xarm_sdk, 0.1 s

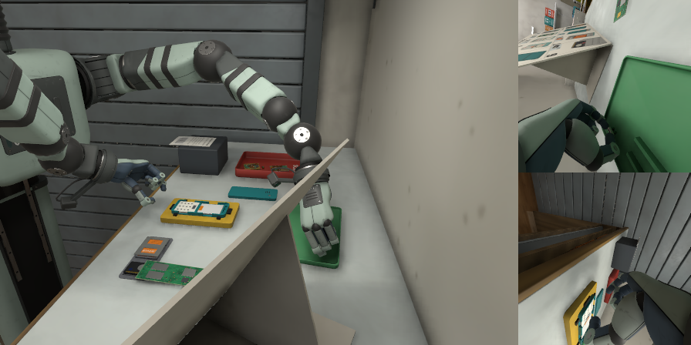R 334 85 44, 74 21 -64, -28 96 -1, 28, tips 13 11 90, 13 67 92, 5 37 62, -8 34 55. L 687 94 13, 42 7 -90, -19 98 -1, 3, tips 15 -26 91, 16 -48 92, 5 -37 59, -8 -34 53. Base. Camera 773 -390 376, -37 83 -41, 91 41 1
right.set_servo_cartesian([333.6, 85.3, 43.5, -179.1, 50.1, -163.1])
right.set_gripper_position(297)
right.move_thumb(13.0, 11.2, 90.4)
right.move_index(13.2, 67.4, 91.9)
right.move_middle(5.0, 36.5, 62.3)
right.move_ring(-8.2, 33.6, 55.3)
left.set_servo_cartesian([686.8, 94.1, 13.1, -179.5, 25.3, -169.1])
left.set_gripper_position(34)
left.move_thumb(14.5, -26.5, 90.8)
left.move_index(15.9, -47.8, 91.7)
left.move_middle(5.4, -36.7, 59.4)
left.move_ring(-8.4, -33.8, 53.0)
base.move(0.0, 0.0, 0.0)

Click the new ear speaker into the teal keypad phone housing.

right.set_servo_cartesian([333.5, 85.3, 43.5, -179.1, 50.1, -163.1])
right.set_gripper_position(299)
right.move_thumb(13.3, 10.7, 90.2)
right.move_index(13.2, 67.5, 91.9)
right.move_middle(5.0, 36.4, 61.8)
right.move_ring(-8.3, 33.6, 55.4)
left.set_servo_cartesian([687.0, 94.2, 12.7, -179.5, 25.3, -169.1])
left.set_gripper_position(2)
left.move_thumb(15.5, -32.5, 87.8)
left.move_index(16.5, -43.9, 89.4)
left.move_middle(5.4, -36.7, 57.0)
left.move_ring(-8.4, -33.8, 51.4)
base.move(-0.2, -0.2, 0.0)
